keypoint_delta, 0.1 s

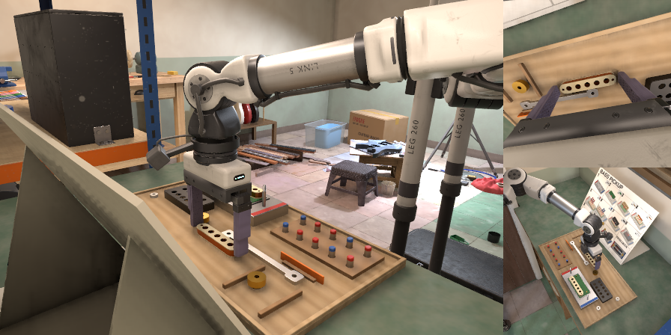R -50 287 530, 0 100 0, -64 0 77, 109. Camera 316, 0 32 95, 100 -1 0

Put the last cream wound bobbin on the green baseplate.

R500501500475500531526500469
